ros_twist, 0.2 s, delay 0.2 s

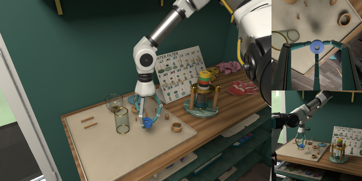R 347 -416 104, 1 1 -100, -81 58 0, 49, tips 0 -29 199, 27 16 199, -27 16 199. Base. Camera 225 164 575, 23 -85 -47, -97 -23 -6

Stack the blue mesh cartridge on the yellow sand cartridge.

twist: {linear: {x: -0.143, y: -0.162, z: 0.105}, angular: {x: 0.00, y: 0.00, z: 0.00}}
gripper: {position: 0.034}
thumb: {thumb_x: 0.000, thumb_y: 0.000, thumb_z: 0.000}
index: {index_x: 0.000, index_y: 0.000, index_z: 0.000}
middle: {middle_x: 0.000, middle_y: 0.000, middle_z: 0.000}
cmd_vel: {linear: {x: 0.000, y: 0.000}, angular: {z: 0.00}}
